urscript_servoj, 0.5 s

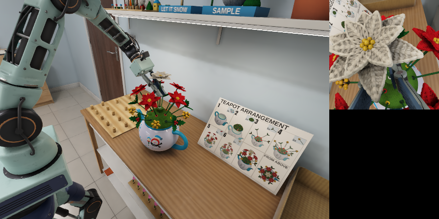R joints -12 29 17 97 -55 76 126, 546 22 335, 22 -69 -69, -96 -29 -1, 17. Torso joints 386. Base. Camera 136 -513 666, 54 65 -53, 78 -62 4
servoj([-0.2158, 0.4997, 0.2948, 1.7004, -0.9645, 1.3312, 2.1963])
rq_move(224)
set_torso([0.386])
set_base([0.000, 0.000, 0.0000])

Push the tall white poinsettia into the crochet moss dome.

servoj([-0.2735, 0.4717, 0.3180, 1.6345, -0.9185, 1.4377, 2.1690])
set_base([0.000, 0.000, 0.0001])
